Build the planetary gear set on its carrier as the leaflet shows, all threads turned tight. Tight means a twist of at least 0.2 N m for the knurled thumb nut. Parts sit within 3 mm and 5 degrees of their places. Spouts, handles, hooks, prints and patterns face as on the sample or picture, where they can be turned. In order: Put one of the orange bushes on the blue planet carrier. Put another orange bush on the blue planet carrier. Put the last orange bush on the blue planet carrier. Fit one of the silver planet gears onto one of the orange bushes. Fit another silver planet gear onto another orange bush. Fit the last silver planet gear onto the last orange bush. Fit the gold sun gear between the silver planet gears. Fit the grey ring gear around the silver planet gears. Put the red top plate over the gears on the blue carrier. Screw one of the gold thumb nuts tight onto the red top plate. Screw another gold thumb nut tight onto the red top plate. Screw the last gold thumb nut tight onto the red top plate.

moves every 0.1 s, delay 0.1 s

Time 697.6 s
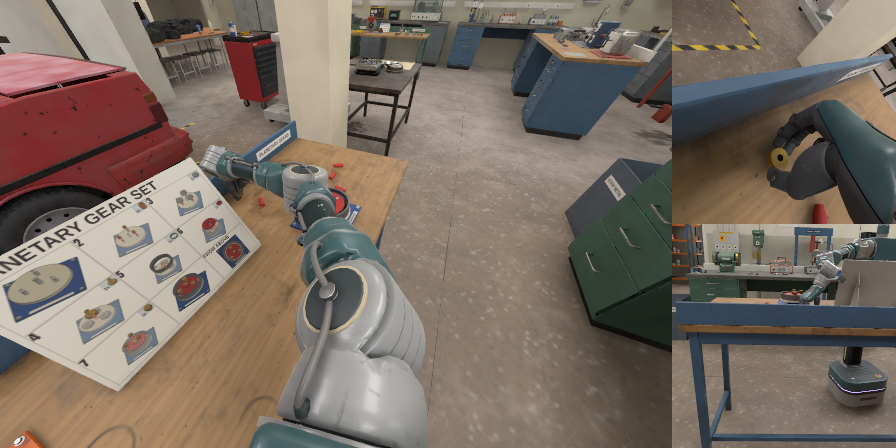C546 R407632417500600500483500598021t515527625i524564626m507562626r490540566l478539560e484575349 E422546

Rt501509498i499498499m500495498l501500499
Rt502515496i499496498m500493498r500500497l501500497
Rt501515496i499494498
Rt501515496i499492498m499492497r500500497l501500497
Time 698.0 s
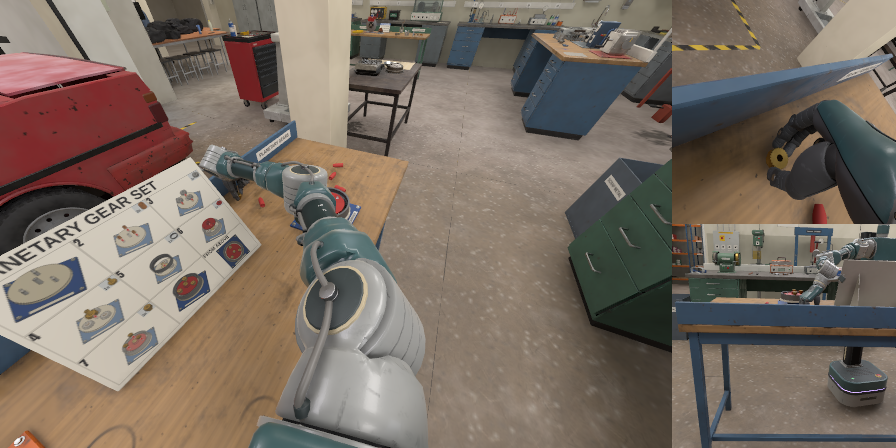C546 R407632417500600500483500599019t515528624i524563625m507561626r490540565l479539558e484575349 E422546

R501497498r500500497l501500497
R501488498r500500497
R502478498500499500500t500515496r500500497l500500498
R509471498500497500500
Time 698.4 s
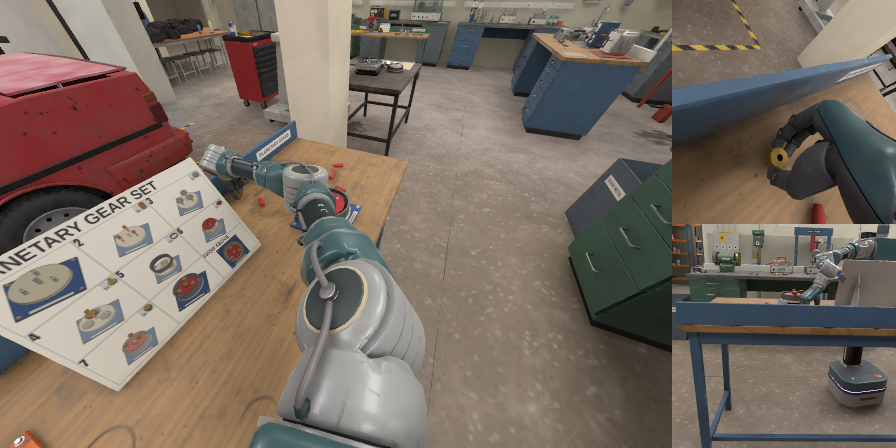C546 R407632417500600500483500599018t515528624i524562626m506561626r491540561l480539555e484574349 E422546

R518470496500494500500t500516496r500501498l500501498
R535476494500489500500e549480511
R548484491500483500500r499501498
R555488490500481500500t501516495i498492497r499501499l500501499
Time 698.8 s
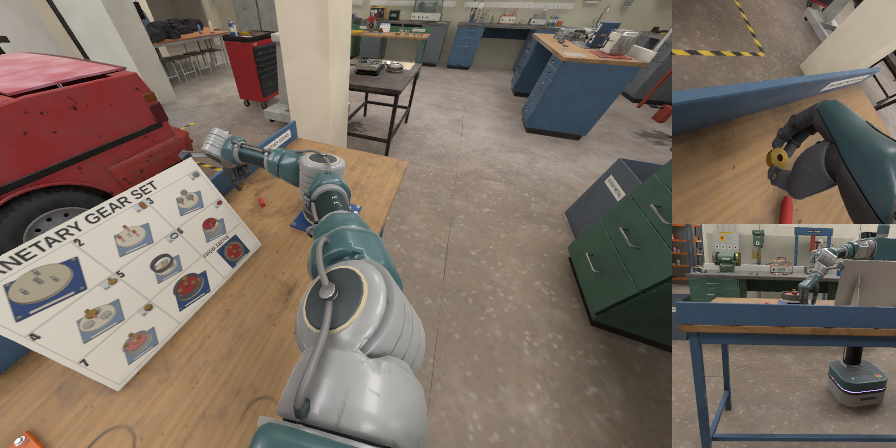C546 R412620416500600500476500597018t515528624i524562626m506561626r491540558l479540553e497568353 E422546

R553489489500480500500
R551489489500481500500
R551489489500482500500m500492497r500501499l500501499
R552489489499482500500
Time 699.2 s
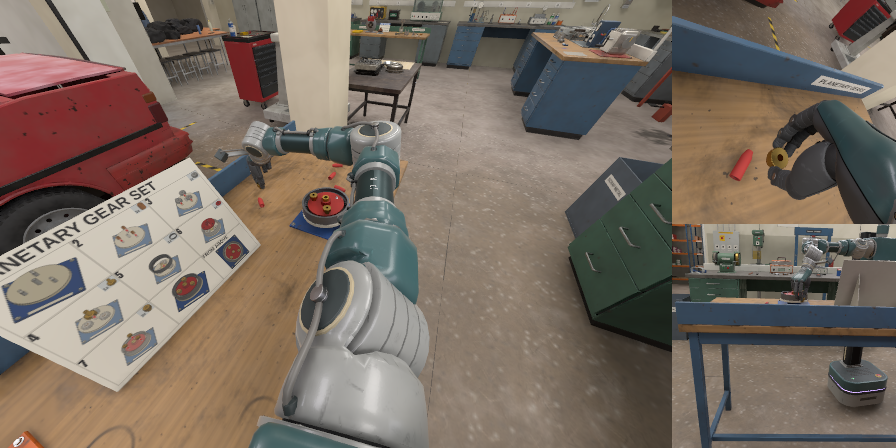C546 R436616412500600501448500585018t515528624i523562625m506561626r490541557l479541552e523552353 E422546

R554489489499483501500
R556489489500484501500r500502499e539472479
R557490489500485500500e539484478
R557492488500485500500e540496477
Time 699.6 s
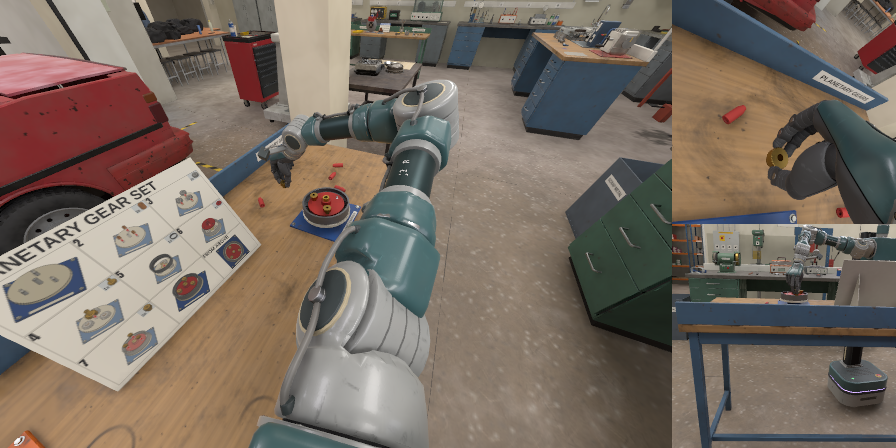C546 R459611408500600500429500570018t515528624i523562625m506561626r490542556l478542551e541535345 E422546

R556492488500485500500
R556493488500486500500
R554494487500487500500
R550498487500487500500
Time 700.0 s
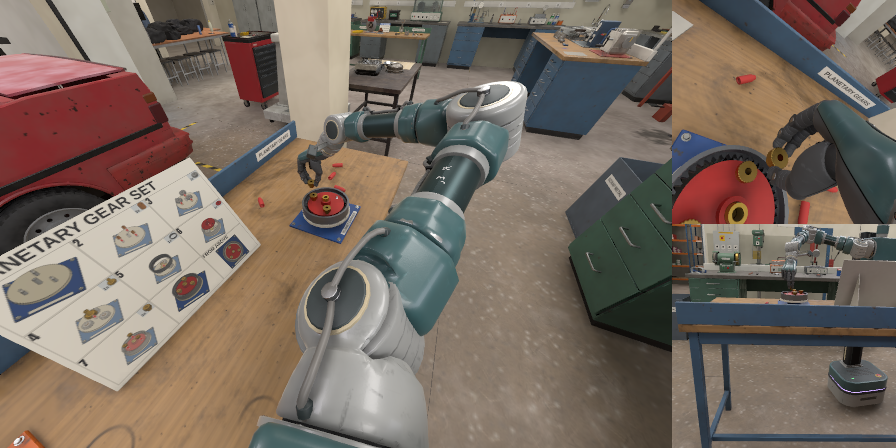C546 R482608404500600501416499554018t515528624i523563625m506561626r490543556l478542551e558535334 E422546

R543503489499489499500t500516496
R527511494499493499500
R511515497
R501511499
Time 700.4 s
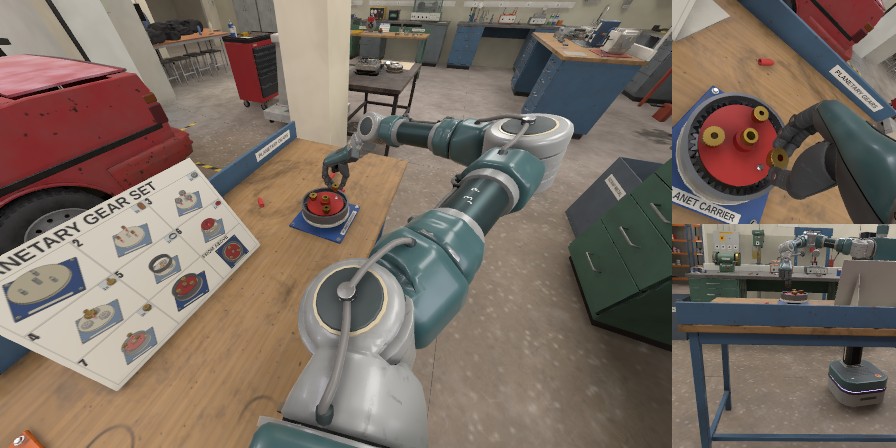C546 R500609400499600500408500540018t514528624i523562625m506561626r490543556l478542551e568542326 E422546

hold
hold
hold
hold
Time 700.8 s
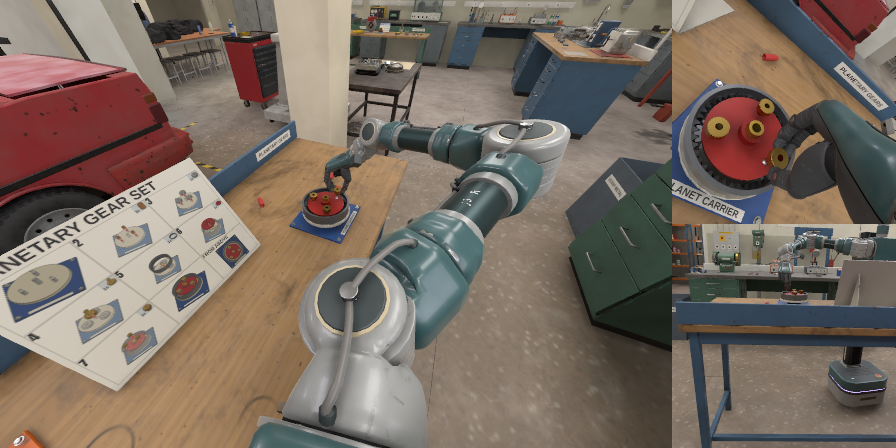C546 R501612400500600500408500540018t514528624i523562625m506561626r490543556l478542551e569543326 E422546

hold
R498500500
hold
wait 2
R498504498
